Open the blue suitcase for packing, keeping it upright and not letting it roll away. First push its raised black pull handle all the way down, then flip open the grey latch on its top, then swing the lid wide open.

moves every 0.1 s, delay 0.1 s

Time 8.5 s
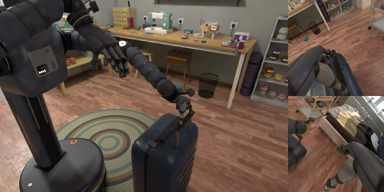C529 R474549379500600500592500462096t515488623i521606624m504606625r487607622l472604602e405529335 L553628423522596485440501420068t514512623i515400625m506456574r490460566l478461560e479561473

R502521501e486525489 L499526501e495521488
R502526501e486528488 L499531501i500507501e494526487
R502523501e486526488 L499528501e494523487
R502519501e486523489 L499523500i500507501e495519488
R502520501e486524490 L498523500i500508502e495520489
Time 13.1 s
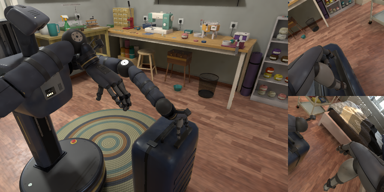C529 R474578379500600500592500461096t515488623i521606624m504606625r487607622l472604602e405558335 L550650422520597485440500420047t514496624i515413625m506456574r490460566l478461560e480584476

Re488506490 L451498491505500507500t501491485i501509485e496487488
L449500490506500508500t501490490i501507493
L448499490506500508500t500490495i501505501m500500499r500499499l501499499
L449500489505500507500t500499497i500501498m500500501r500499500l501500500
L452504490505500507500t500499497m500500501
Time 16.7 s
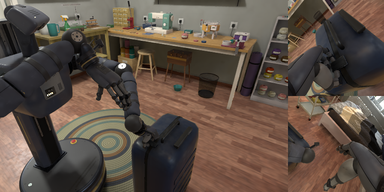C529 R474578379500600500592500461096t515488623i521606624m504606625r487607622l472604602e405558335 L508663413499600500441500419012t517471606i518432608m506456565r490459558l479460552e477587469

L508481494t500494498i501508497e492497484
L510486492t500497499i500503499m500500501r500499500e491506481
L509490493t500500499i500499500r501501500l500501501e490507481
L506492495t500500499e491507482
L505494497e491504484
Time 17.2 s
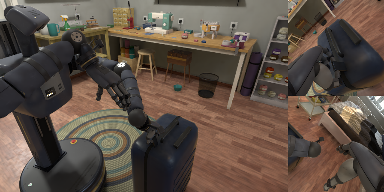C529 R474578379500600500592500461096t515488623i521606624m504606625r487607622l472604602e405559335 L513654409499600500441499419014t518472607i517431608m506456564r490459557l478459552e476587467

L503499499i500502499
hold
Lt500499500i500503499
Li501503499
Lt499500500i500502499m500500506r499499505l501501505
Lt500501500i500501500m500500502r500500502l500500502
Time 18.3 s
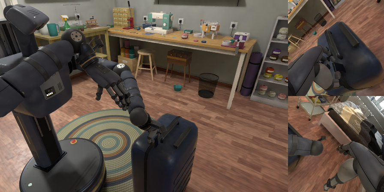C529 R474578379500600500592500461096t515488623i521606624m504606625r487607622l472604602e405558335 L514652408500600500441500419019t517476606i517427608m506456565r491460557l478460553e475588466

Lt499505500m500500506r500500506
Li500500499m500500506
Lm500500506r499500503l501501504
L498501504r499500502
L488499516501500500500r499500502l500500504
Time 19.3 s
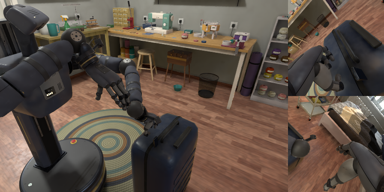C529 R474578379500600500592500462096t515488623i521606624m504606625r487607622l472604602e405558335 L512652426502600503441503420026t516481606i516425607m506456574r490460566l479461559e482587482

L519508548503500498500
L518509546503500498500
L513519537
L509525525502500499500
L505523513
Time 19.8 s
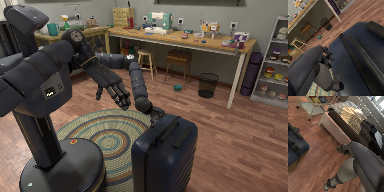C529 R474578379500600500592500462096t515488623i521606624m504606625r487607622l472604602e405558335 L521659449505600507441509420026t516481606i516424607m506456574r490460566l479461559e484587500

L502516505
L500509501
hold
hold
hold
L495505508t500502501e500497496
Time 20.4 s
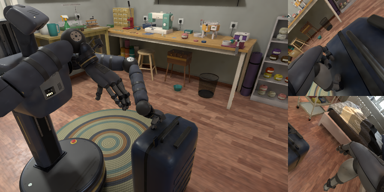C529 R474578379500600500592500461096t515488623i521606624m504606625r487607622l472604602e405558335 L522664451505600508441510420025t516481606i516425607m506456574r490460566l479461559e484591501

L489506516e501495503
L483507528t500502501
L479507538
L480507546
L484506550
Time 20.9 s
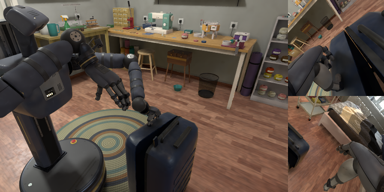C529 R474578379500600500592500461096t515488623i521606624m504606625r487607622l472604602e405559335 L516664461506600507441509420026t517481606i516425607m506456574r490460566l479461559e484589512

L489506552t500502501
L493506553e490493535
L499506554e488492534
L504506554e486492533
L510506553501499500500
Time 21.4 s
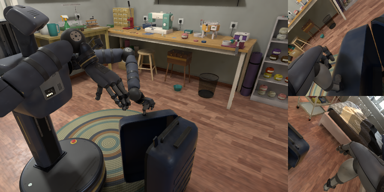C529 R474578379500600500592500462096t515488623i521606624m504606625r487607622l472604602e405558335 L511664487505600507441509420027t516482607i516425607m506456574r490460566l479461559e478586537

L515506551
L521506549t501500500
L525506546
L530506543e492495511
L534506540t503500500e497495504
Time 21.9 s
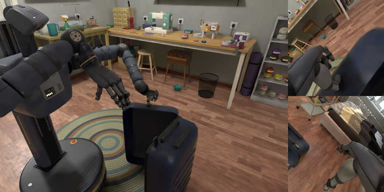C529 R474578379500600500592500462096t515488623i521606624m504606625r487607622l472604602e405558335 L519664513505600507441509420027t514482606i516425607m506456574r490460566l479461559e467584554

L537506535e501496499
L537506530
L531505521t503501501
L522505513
L512505506t502502501
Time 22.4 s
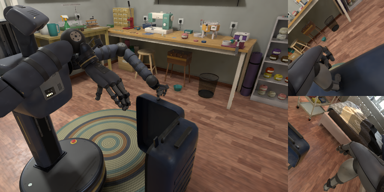C529 R474578379500600500592500461096t515488623i521606624m504606625r487607622l472604602e405559335 L537664530505600508441509420025t516481606i516424607m506456574r490460566l479461559e466584556

hold
hold
Lt502502501
L500504500
L501494500
L499481499t501507503i499496502
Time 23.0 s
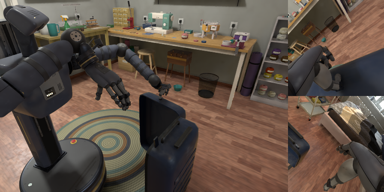C529 R474578379500600500592500462096t515488623i521606624m504606625r487607622l472604602e405559335 L539664531505600508441509420026t517481606i516424607m506456574r490460566l479461559e467584555

L490468498t499510510i499488514
L479462496t498512515i499489516
L475461496t498509513e485485515
L475462496i500497504e487486512
L474462496t499501502
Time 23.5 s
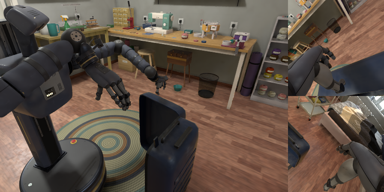C529 R474578379500600500592500462096t515488623i521606624m504606625r487607622l472604602e405558335 L532647530506599508441510420045t516495621i515412623m506456574r490460566l479461559e460579562

L475464497
L485478499
L495494500
hold
hold
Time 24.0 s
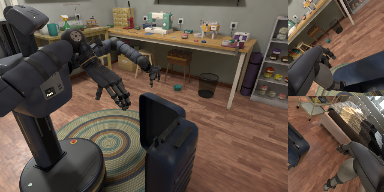C529 R474578379500600500592500462096t515488623i521606624m504606625r487607622l472604602e405558335 L522632528506599508441510420047t515495623i515411624m506456574r490460566l479461559e453577568

hold
hold
hold
hold
hold
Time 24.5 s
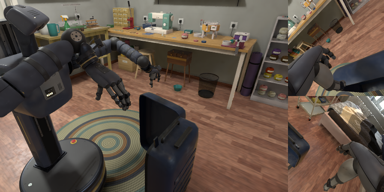C529 R474578379500600500592500462096t515488623i521606624m504606625r487607622l472604602e405558335 L522633528506600508441510420047t515496623i515411624m506456574r490460566l479461559e453577568

hold
hold
hold
hold
hold
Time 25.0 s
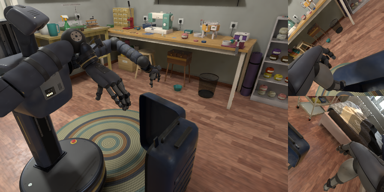C529 R474578379500600500592500462096t515488623i521606624m504606625r487607622l472604602e405558335 L522633528506600508441510420047t515496623i515411624m506456574r490460566l479461559e453577568

done
